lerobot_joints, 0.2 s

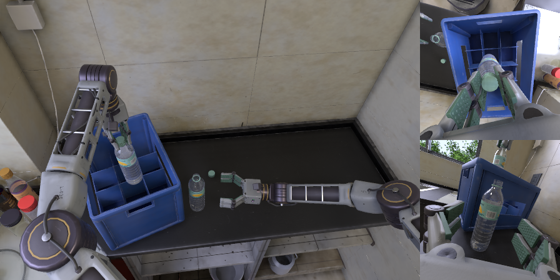R joints 72 14 -121 61 -129 -47 -150, 632 133 139, 18 98 1, 98 -18 0, 100. L joints 101 50 -89 60 92 -102 -139, 686 465 413, 0 -1 -100, -51 86 -1, 27. Torso joints 441. Camera 55 265 1088, 66 -9 -75, -12 -99 1
{"right_j1.pos": 72.3, "right_j2.pos": 14.4, "right_j3.pos": -121.3, "right_j4.pos": 61.2, "right_j5.pos": -129.2, "right_j6.pos": -47.4, "right_j7.pos": -150.1, "right_grip.pos": 89, "left_j1.pos": 101.1, "left_j2.pos": 49.7, "left_j3.pos": -88.5, "left_j4.pos": 60.0, "left_j5.pos": 91.6, "left_j6.pos": -101.8, "left_j7.pos": -138.9, "left_grip.pos": 24, "t1.pos": 440.8}

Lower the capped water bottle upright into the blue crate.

{"right_j1.pos": 71.8, "right_j2.pos": 12.5, "right_j3.pos": -121.0, "right_j4.pos": 59.1, "right_j5.pos": -129.2, "right_j6.pos": -47.3, "right_j7.pos": -149.6, "right_grip.pos": 89, "left_j1.pos": 100.8, "left_j2.pos": 50.1, "left_j3.pos": -88.4, "left_j4.pos": 60.2, "left_j5.pos": 91.5, "left_j6.pos": -101.6, "left_j7.pos": -139.1, "left_grip.pos": 0, "t1.pos": 440.8}
